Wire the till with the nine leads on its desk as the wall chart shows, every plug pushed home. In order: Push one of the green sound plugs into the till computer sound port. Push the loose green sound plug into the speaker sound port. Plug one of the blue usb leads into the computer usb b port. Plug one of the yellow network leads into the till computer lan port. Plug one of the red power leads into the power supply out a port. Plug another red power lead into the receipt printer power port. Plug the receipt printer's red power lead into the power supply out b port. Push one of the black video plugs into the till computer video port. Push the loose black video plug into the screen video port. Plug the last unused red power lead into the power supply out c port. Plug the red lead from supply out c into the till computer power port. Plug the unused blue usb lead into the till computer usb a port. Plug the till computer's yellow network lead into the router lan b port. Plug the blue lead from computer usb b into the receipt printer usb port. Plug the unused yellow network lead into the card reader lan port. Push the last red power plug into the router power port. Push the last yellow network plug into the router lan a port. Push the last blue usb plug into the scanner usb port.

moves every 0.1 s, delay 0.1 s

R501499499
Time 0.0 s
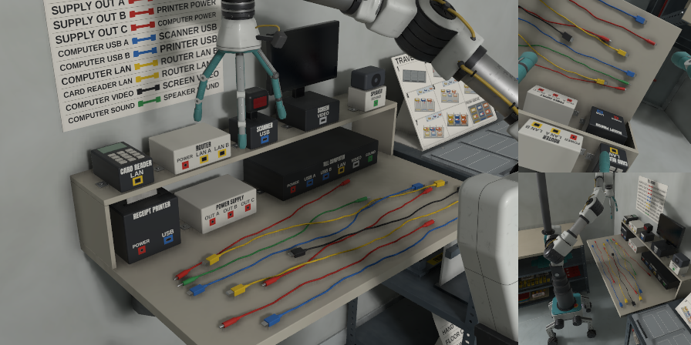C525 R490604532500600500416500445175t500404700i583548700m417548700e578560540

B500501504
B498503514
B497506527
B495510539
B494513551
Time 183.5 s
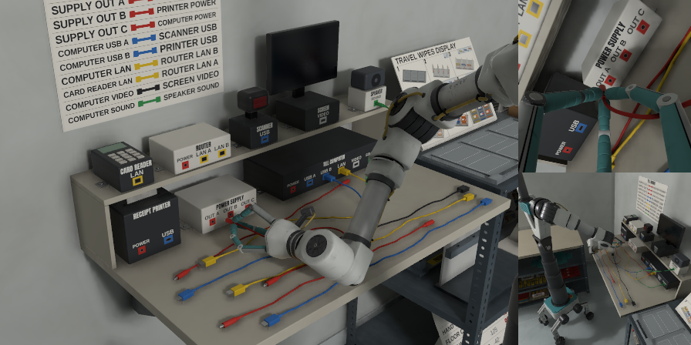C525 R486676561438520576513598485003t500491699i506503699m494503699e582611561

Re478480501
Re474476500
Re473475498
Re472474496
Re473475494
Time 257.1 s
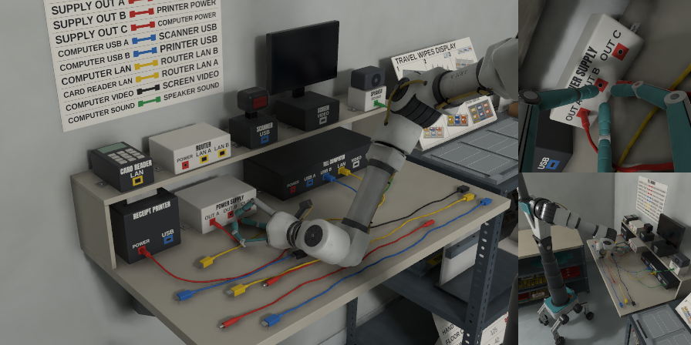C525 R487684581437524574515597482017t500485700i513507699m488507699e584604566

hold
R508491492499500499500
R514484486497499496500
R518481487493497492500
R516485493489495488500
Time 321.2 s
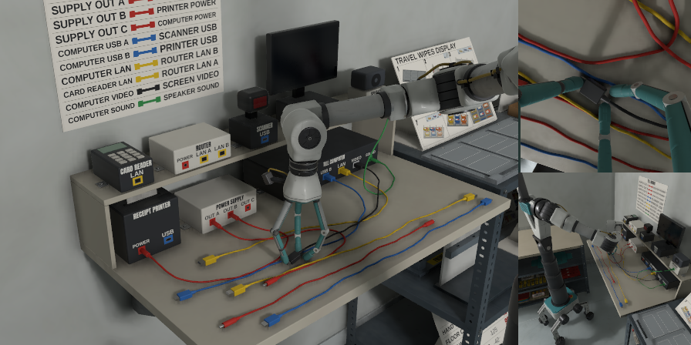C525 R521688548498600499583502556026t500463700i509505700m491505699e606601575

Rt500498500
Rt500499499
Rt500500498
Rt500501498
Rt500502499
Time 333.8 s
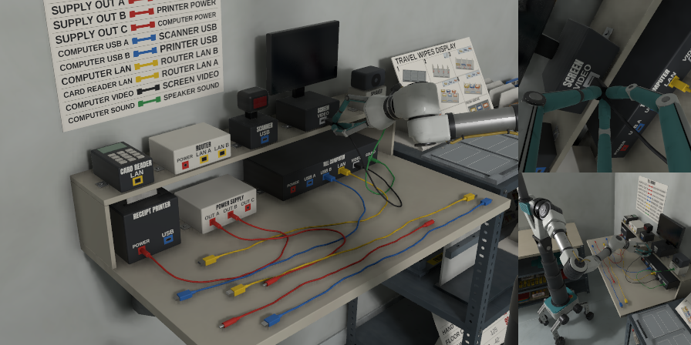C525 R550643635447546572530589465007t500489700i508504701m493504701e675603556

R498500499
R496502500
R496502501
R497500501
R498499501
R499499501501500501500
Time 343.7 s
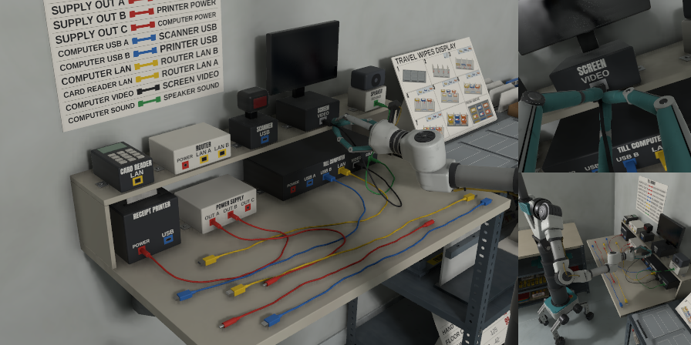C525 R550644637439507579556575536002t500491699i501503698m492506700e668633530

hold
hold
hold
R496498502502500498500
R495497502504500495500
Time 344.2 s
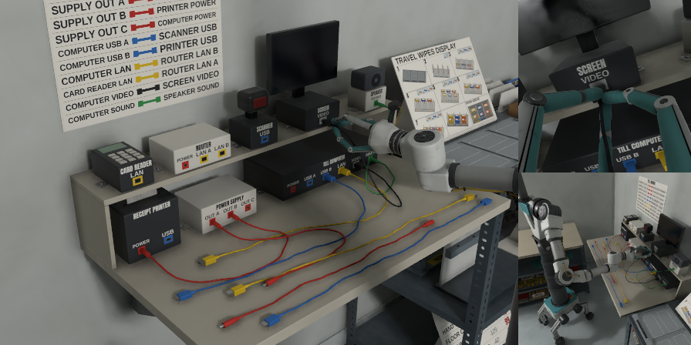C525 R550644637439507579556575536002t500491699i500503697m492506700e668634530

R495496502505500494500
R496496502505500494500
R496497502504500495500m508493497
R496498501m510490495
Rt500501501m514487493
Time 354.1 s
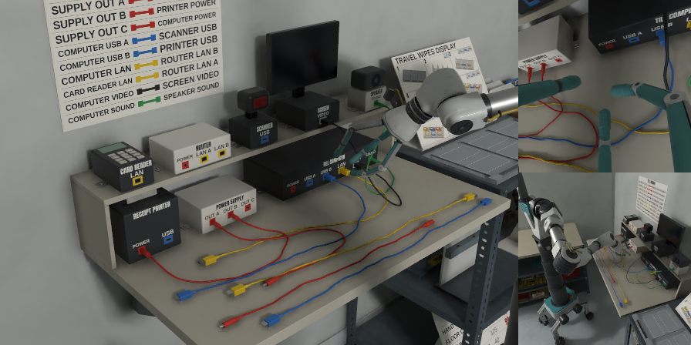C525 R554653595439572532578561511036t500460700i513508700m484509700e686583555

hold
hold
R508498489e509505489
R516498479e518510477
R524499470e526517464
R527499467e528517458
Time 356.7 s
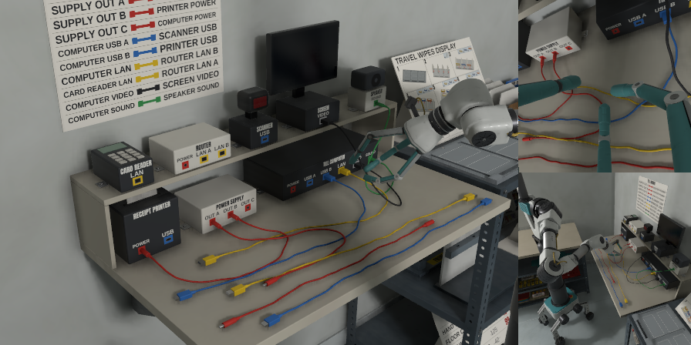C525 R560652582434567533573567510035t500460700i513508700m486508699e696596537

R472494499499501512500e490519500
R469494497498501513500e488521500
R466492495498500514500e486523500
R463491493498499516500e484525500
R459489489498498517500e481526501
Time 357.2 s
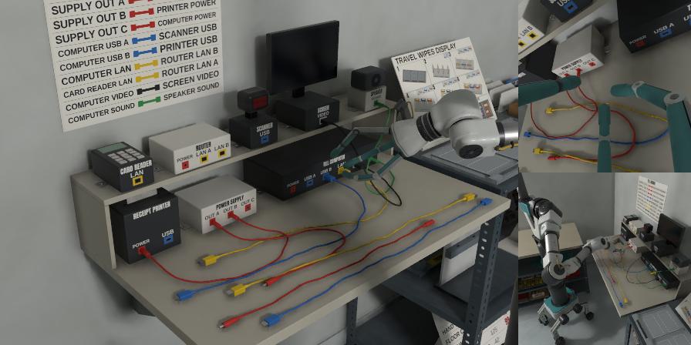C525 R547649582423555532560580507035t500460700i513508700m486508699e691605537

R456488485497496517500e478527502
R453486481497495517500e475528502
R450484476496493518500e472528503
R448482470496491519500e469528504
R446481463496489518500e466527505
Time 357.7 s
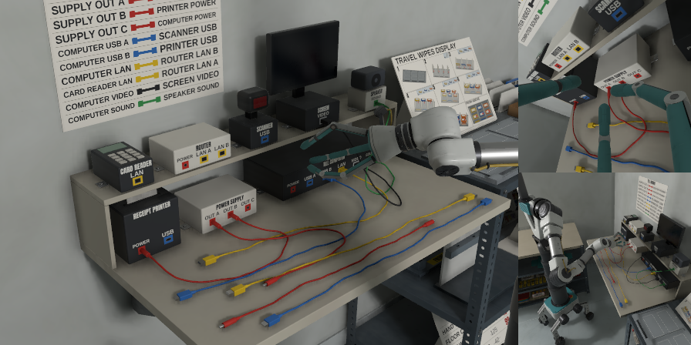C525 R527643576410535526537593506035t500460700i513508700m486508699e680618537

R445479456496487518500e462526506
R445477448497485517500e459524507
R446476441497482517500e456522508
R447476433497479515500
R450476426498477514500
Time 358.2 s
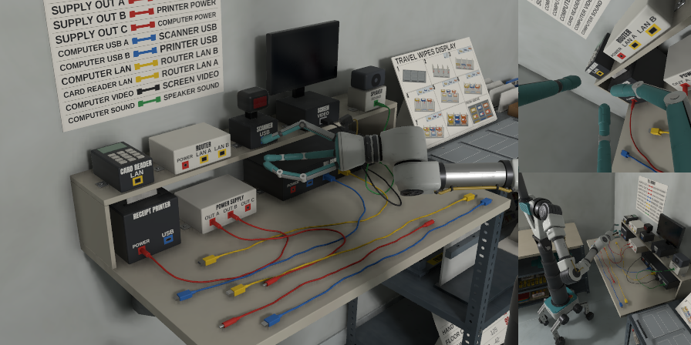C525 R499630552400507503507600505035t500460700i513508700m486508699e658632540

R454477419499475512500
R460478413500473511500e446511511
R466481409502471509500e444507513
R473485407503469506500e443503513
R480488408503469502500e443496516
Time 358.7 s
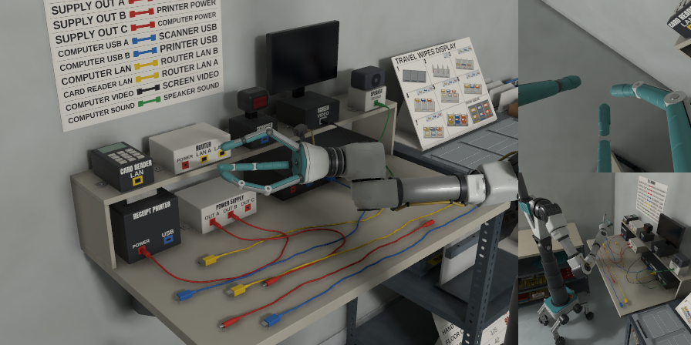C525 R480620513407490465488599503035t500460700i513508700m486508699e634638544

R489489413502469497500e445489520
R497491420502470492500e447483523
R503495431502472486500e450477525
R507502442504475481500e453472526
R509509452506479478500e456468526
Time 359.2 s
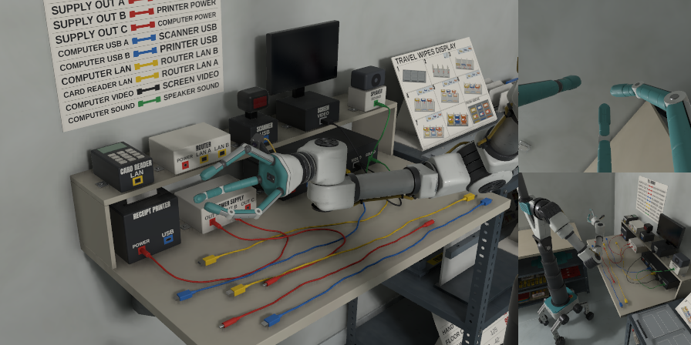C525 R477617477428496431493600501035t500460700i513508700m486508699e615634551

R510517461509482476500e458467524
R511524467511485475500e459467519
R512530471515486475500e458468514
R514534474517487476500
R514536478520488477500
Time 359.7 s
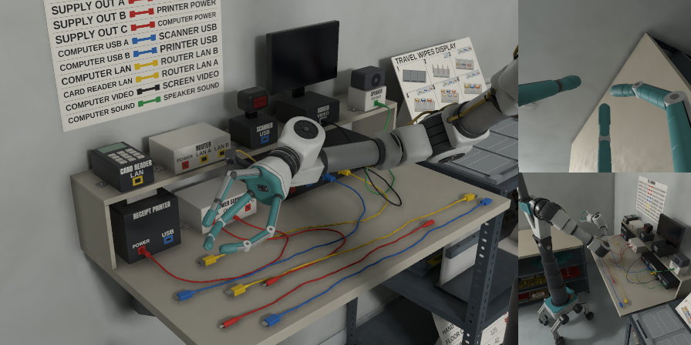C525 R484629458455530416529594519035t500460700i513508700m486508699e592618560

R514538486522490478500
R512537496524493480500
R510536505526496481500
R506533515527499483500
R503529522527501484500
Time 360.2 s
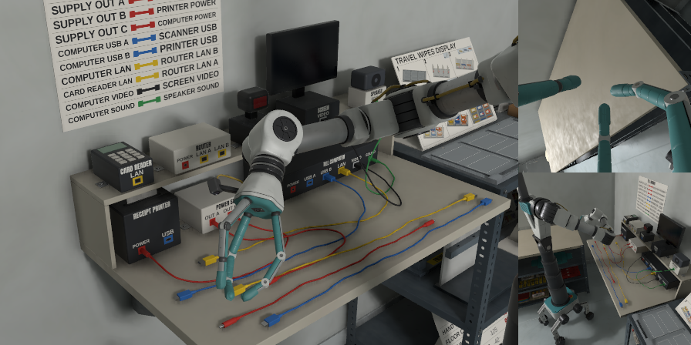C525 R490649456480567429552569551035t500460700i513508700m486508699e574604561

R501525529526504486500
R499519532525505489500e474469497
R497515535525507491500e477468498
R496510536524507493500e479469497
R495506536522508494500e483474497
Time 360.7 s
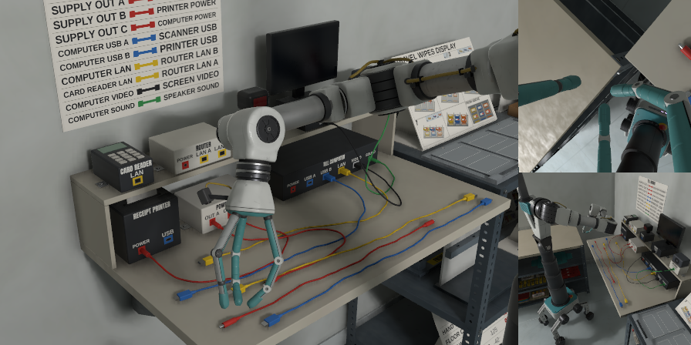C525 R491660470491590457565538566035t500460700i513508700m486508699e564594560

R494502534520508495500e485476497
R494500531517508497500e487478497
R494498527515507498500
R496498523513506498500
R497497518510504499500
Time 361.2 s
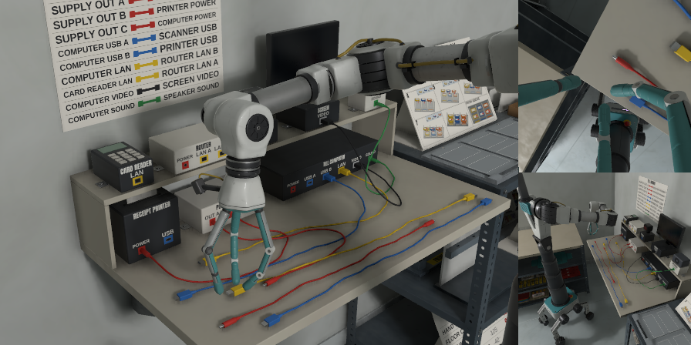C525 R488662488494599487576513564035t500460700i513508700m486508699e557582558

R498497513507503499500
R499497508505502500500
R500498503
hold
hold
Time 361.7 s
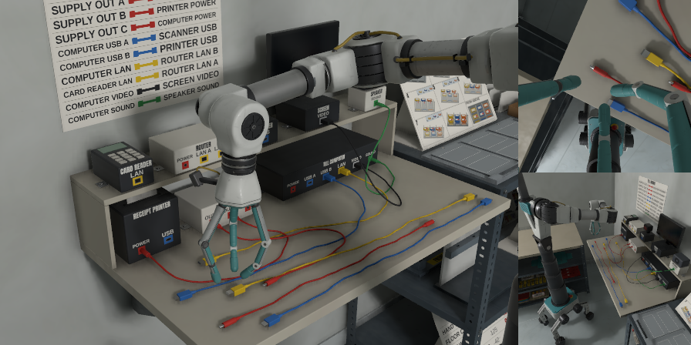C525 R488662494495600496578507562035t500460700i513508700m486508699e556580557

hold
hold
R501499498
R502499498
hold
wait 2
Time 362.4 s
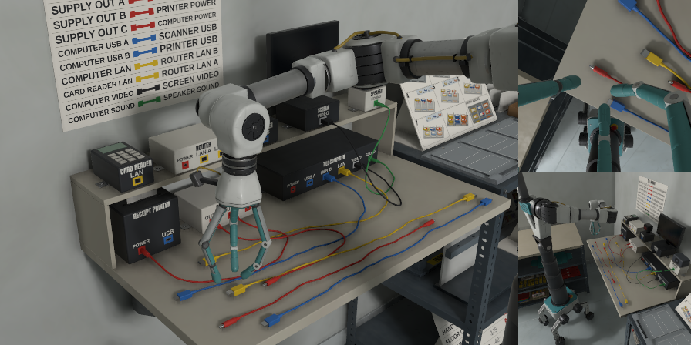C525 R488662494495600496578506562035t500460700i513508700m486508699e555580557

R501509499
R501521499
R501532499
R501537499
R501535498
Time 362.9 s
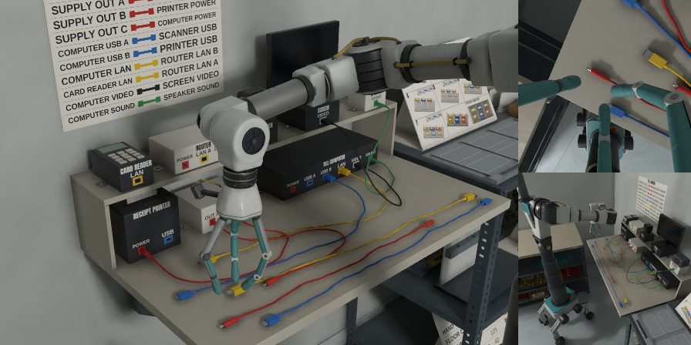C525 R488672494495600496578506562035t500460700i513508700m486508699e556585556

R501531499
R501525498
R501520499
R500513499
hold
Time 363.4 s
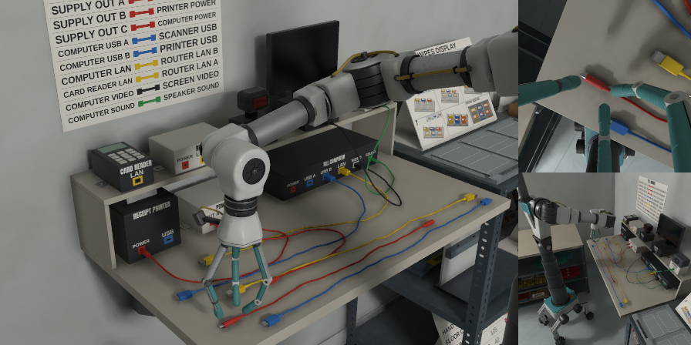C525 R488683494495600496578506562035t500460700i513508700m486508699e556590554

hold
R501499498
hold
hold
R500503499
R500507499500500499500
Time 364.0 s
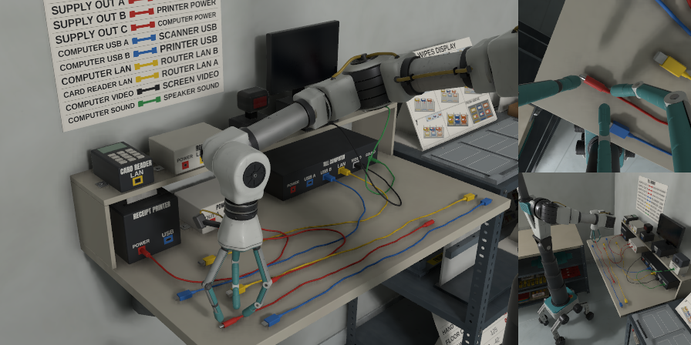C525 R488683494495600496578506562035t500460700i513508700m486508699e556590554

R500509498
R500508498
R501506498
R501505499
hold
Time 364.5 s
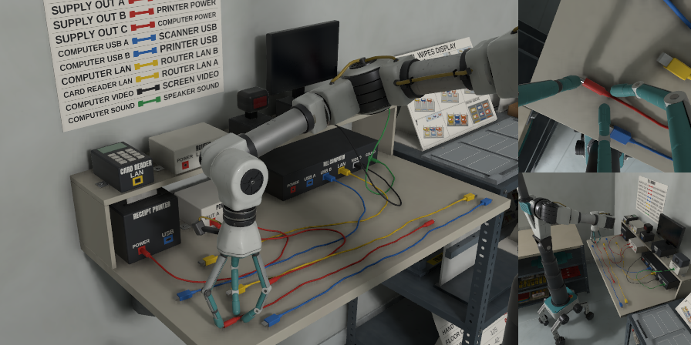C525 R488687493496600496578506562035t500460700i513508700m486508699e556592553

hold
hold
hold
hold
hold
R501500500t500501500
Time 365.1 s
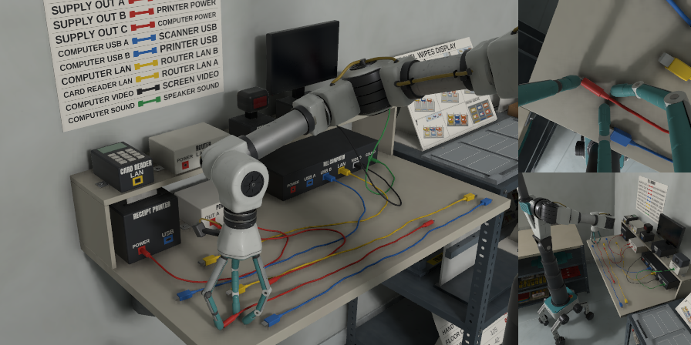C525 R488688493496600496578506562035t500460699i513508700m486508699e556593553

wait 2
Rt500501500
Rt500501500i500501500
hold
Ri492497500m506497500
Ri488494500
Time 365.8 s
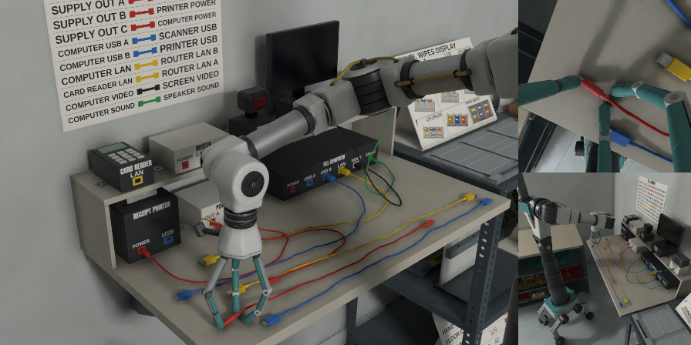C525 R488688494496600496578506562034t500460700i513508699m486508699e556593553

Ri486492499
R500499499i488492499m502499500
Rt500499500i495495499
Ri503501499
Ri506504500
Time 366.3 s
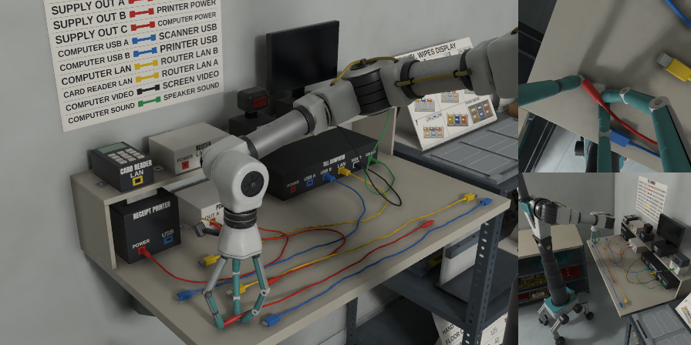C525 R488688494496600496578506562022t500460700i500500700m491505700e556593553

Ri506504500m502499500
Ri504503501m503499500
Ri502502500m501499500
Ri502501500
Ri502502500
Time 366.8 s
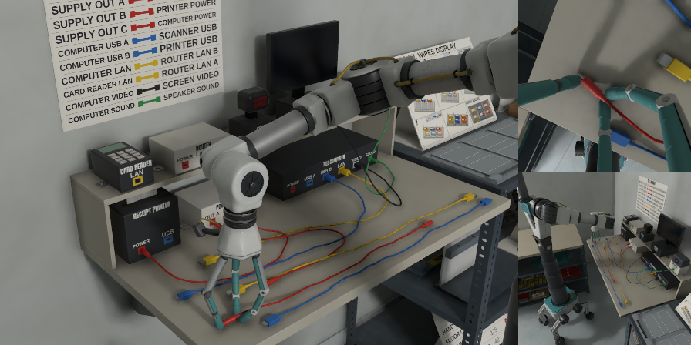C525 R488688494496600496578506562025t500459700i506504700m493504700e556593553

Ri501501500
Rm499501500
Ri500499500
R501499499498501503500
R502498500496501506500
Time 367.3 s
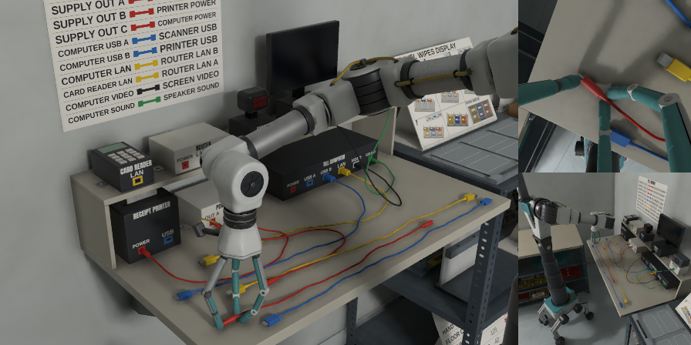C525 R488688494496600496578506562027t500459700i508505700m492504700e557593553

R504497501492500510500
R505497502489500514500
R506497502487500517500e544506531
R505497503486500518500e547507529
R505498502485500518500e548508526
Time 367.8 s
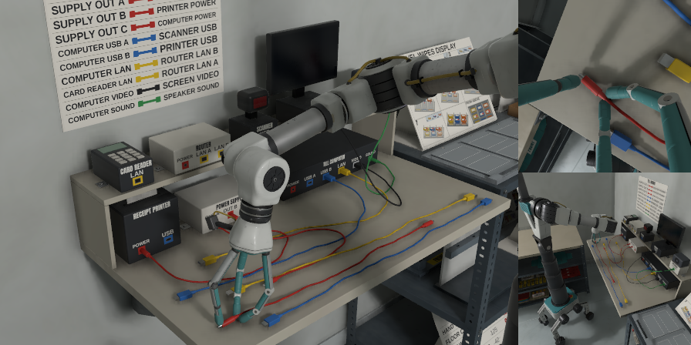C525 R488687494480597484576525560027t500459700i508504700m492505700e568594562

R505498502485500518500
R505499501485500518500
R505499501485500518500
R504500501485500518500
R504500501486500518500
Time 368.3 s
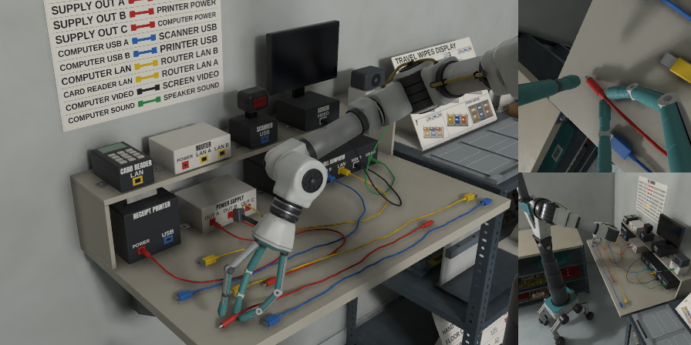C525 R488686494456582464565557551027t500459700i508504700m492505700e588598571

R504500501486500518500
R503499501487500517500
R502500502488501517500
R502501502488501516500
R503502501489501515500e558562462
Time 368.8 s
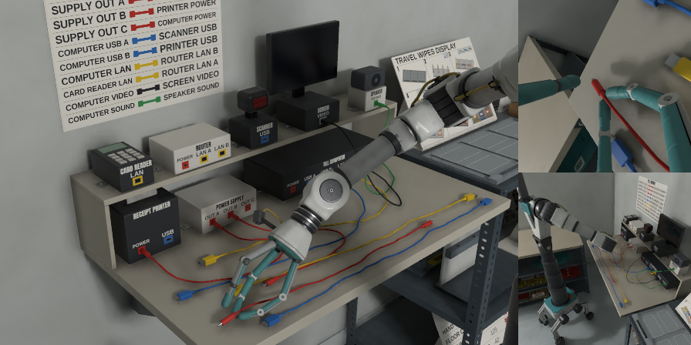C525 R488685494436557448545582535027t500459700i508504700m492505700e610613569

R503501501492501512500
hold
R500499499498501503500
hold
hold
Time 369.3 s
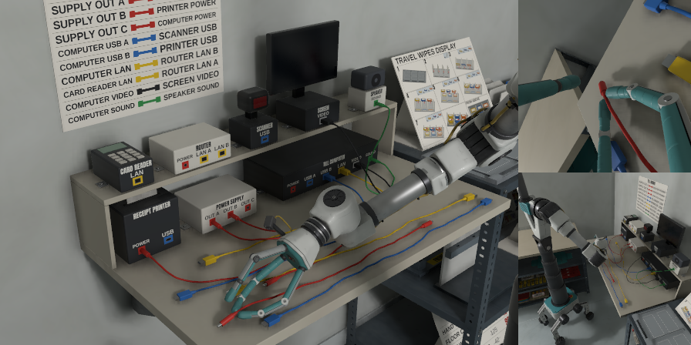C525 R489684494430544444535590527027t500459700i508504700m492505700e621625560

hold
hold
hold
R500498497
hold
hold
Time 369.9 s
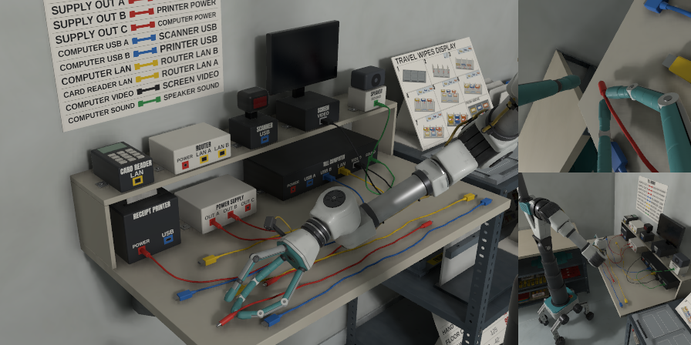C525 R489684494430544444535590527027t500459700i508504700m492505700e621625560

hold
Rt500509500
Rt500505502
Rt500505502
Rt500506501
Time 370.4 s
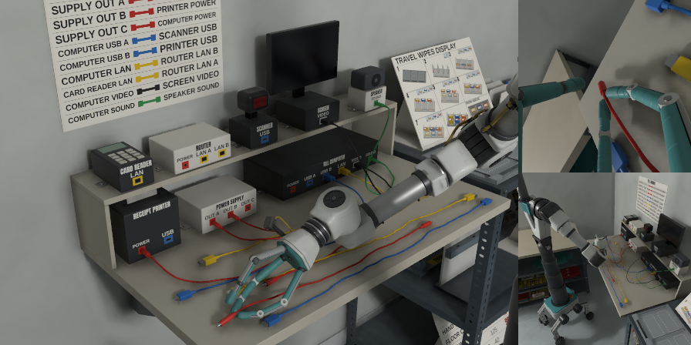C525 R488684494430544444535590527023t500465701i508504700m492505700e620625560

Rt500509500
Rt500509499
Rt500509499
Rt500509499
Rt500508500
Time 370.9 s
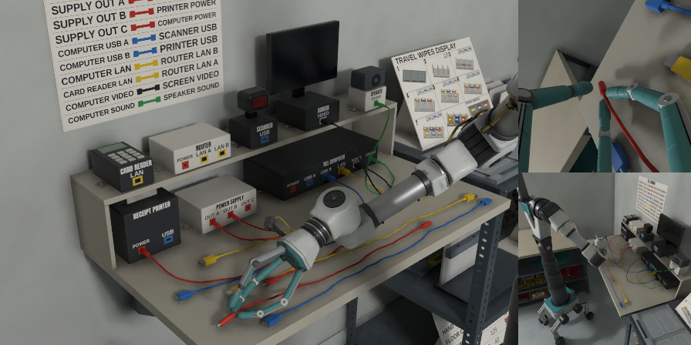C525 R488684494430544444535590527013t500480700i508504700m492505700e620625560

Rt500508500
Rt500507499
hold
hold
Rt500503500i498499500m502498500
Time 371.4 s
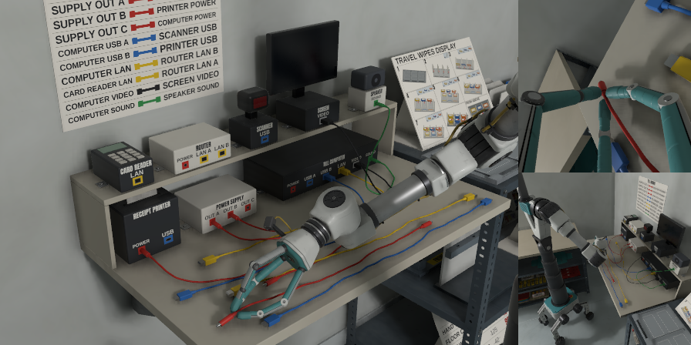C525 R488684494430544444535590527007t500489699i508504700m492505700e620625560

Rt500502500
Ri498499500
Rm503499499
Ri498500499m504499498
Ri496500499m506498498
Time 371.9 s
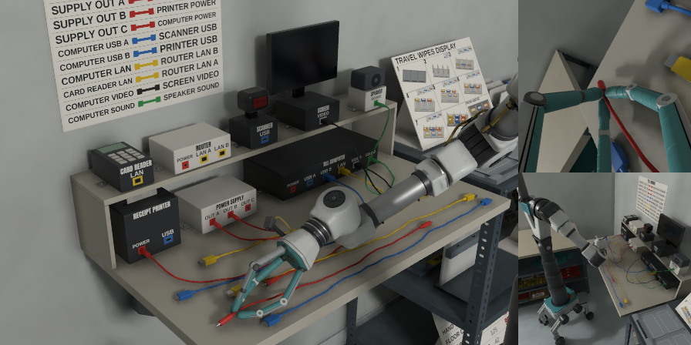C525 R488684494430544444535590527004t500491699i508503700m493504700e620625560

Ri494500498m507498498
Ri492500498m508497498
Ri491501498m509497498
Ri490501497m509497497
Ri488501497m510496496
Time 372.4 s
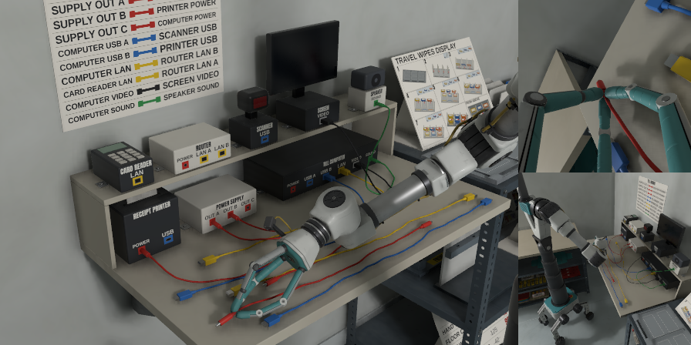C525 R488684494430544444535590527003t500491699i507503700m494504700e620625560

Ri487501496
hold
R501497499
R502490500e501492507
R504483502
R509479506
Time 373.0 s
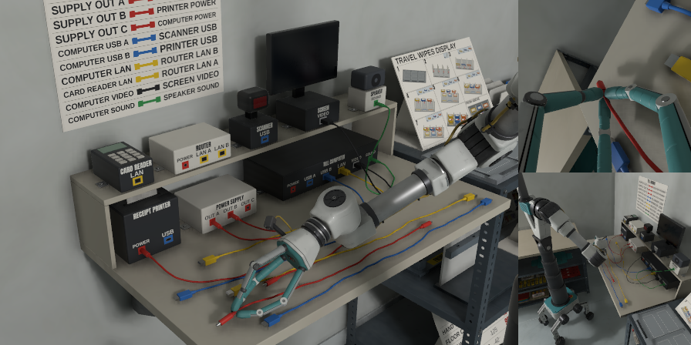C525 R489683494430544444535590527003t500491699i507503700m494504700e621624561

R513479508
R514483510
R513488508
R508493505
R504496501
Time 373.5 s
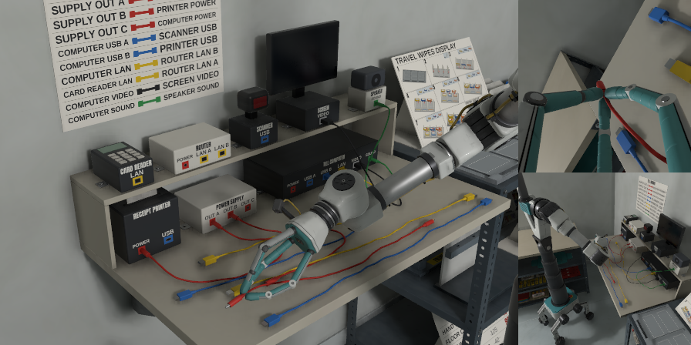C525 R493676498430544444535590527003t500491699i507503700m494504700e625617566

hold
hold
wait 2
R500493507500505501500
R500486518500511501500
R500478529499517502500
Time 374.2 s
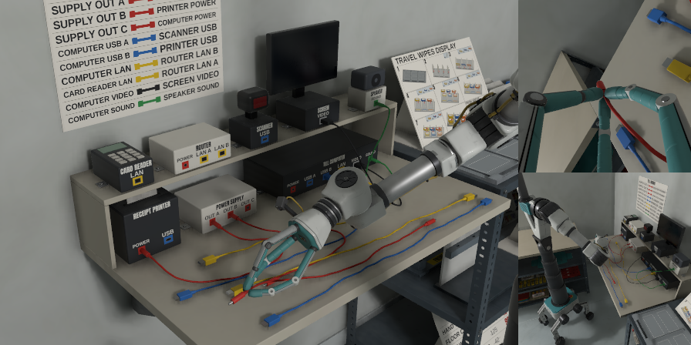C525 R494675499429544445535590526003t500491699i507503700m494504700e626617567

R499474535499521503500
R499473538499523503500
R500474539499524503500
R502478538499524503500
R504483536500524503500
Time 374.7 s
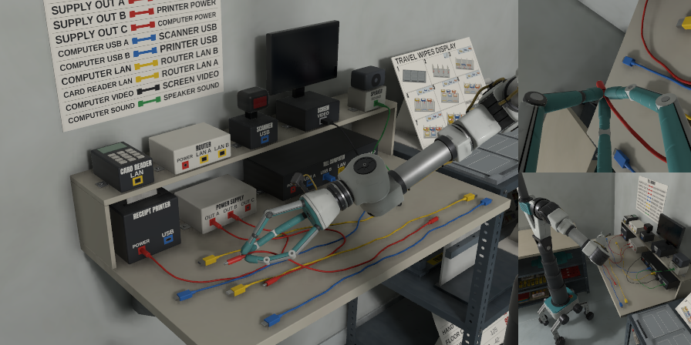C525 R493665517414540469538591514003t500491699i507503700m494504700e634608571

R506488533500524503500
R508493532500524503500
R511498531501524503500
R512501531501524503500
R513503529501524503500
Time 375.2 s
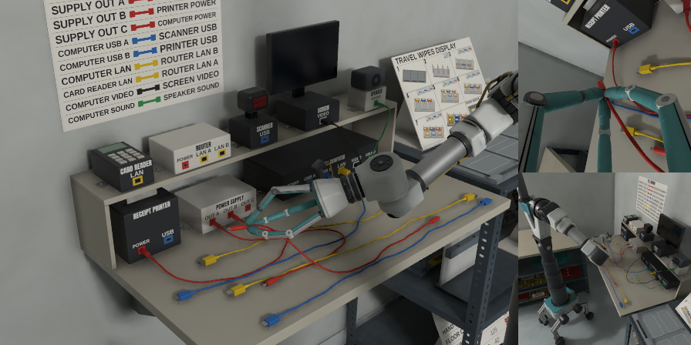C525 R496660537407536504536593499003t500491699i507503700m494504700e639606571

R513504530501524503500
R512504530501524503500
R512504531501524503500
R512506530501524503500
R511508531502524503500
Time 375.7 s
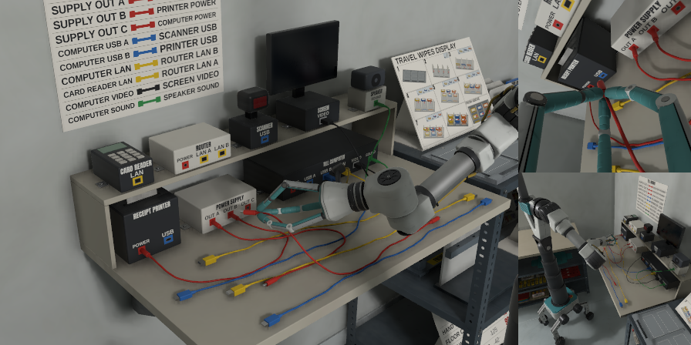C525 R502662553413532537529595487003t500491699i507503700m493504700e640614566

R511514532502524503500
R509520533502524503500
R507528533502523502500
R504533533502521502500
R499533530501516501500
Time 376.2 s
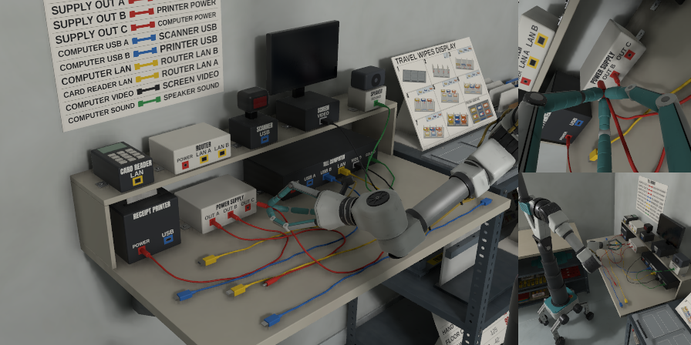C525 R507669568428528564521596481003t500491699i507503700m493504700e636625558

R495529525501510501500
R491523520501505500500
R490518516
R493511510500501500500
hold
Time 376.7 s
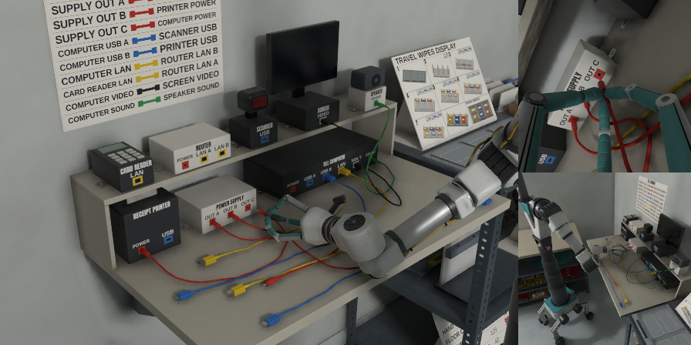C525 R505683581439526575516597480003t500491699i507503700m493504700e629633552

hold
hold
R497495505499498499500
R494493511499497499500
R492492513499497499500
